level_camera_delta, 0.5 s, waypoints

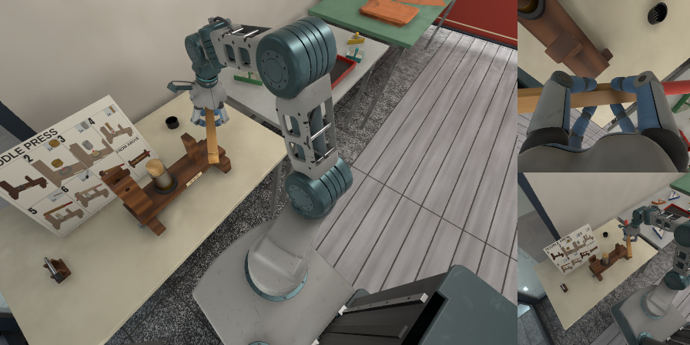R -165 555 589, -14 98 14, 58 -3 81, 40, tips 0 -29 155, 30 0 156, 0 30 156, -31 0 156. Base. Camera 791, 0 83 55, 100 0 0

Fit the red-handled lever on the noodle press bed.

R437433412502566508485t500524488i463500478m500464479r537500479
